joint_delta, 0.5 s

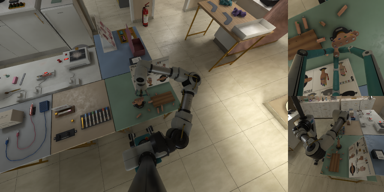R joints 103 45 -80 110 -79 103 -152, 450 -126 225, 0 0 -100, 78 62 0, 11, tips 0 -12 198, 11 7 199, -9 6 199. Torso joints 281. Base. Camera 116 -28 1001, 37 -13 -92, -34 -94 0

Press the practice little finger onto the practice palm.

R470516496502491481458489t500514495i480488491m520488491 B500500500
